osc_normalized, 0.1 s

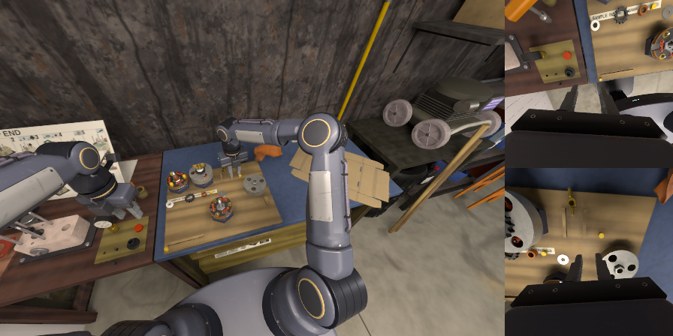R 546 -79 89, -1 0 -100, 15 -99 0, 24. L 373 255 204, 0 0 -100, -26 -97 0, 40. Base. Camera 49 -21 666, 65 -18 -74, -27 -96 0

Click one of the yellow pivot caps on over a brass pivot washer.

[0.057, -0.045, -0.062, 0.005, -0.003, 0.012, 0.55, 0.000, 0.000, 0.000, 0.000, 0.000, 0.000, 0.27, 0.000, 0.000, 0.000]
